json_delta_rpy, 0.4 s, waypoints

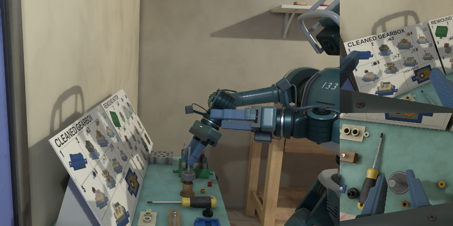R 509 -5 119, 50 14 -85, 26 -96 0, 30. L 477 220 297, 89 -45 -7, -44 -81 -38, 110. Base. Camera 670 921 453, -10 -98 -20, -99 9 4

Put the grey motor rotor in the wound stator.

{"right": {"position": {"x": -0.4, "y": 0.0, "z": 0.4}, "grip": 0.00}, "left": {"position": {"x": -0.1, "y": 0.0, "z": 0.1}}, "base": {"forward": 0.3, "left": 0.0, "turn_left": 0.0}}
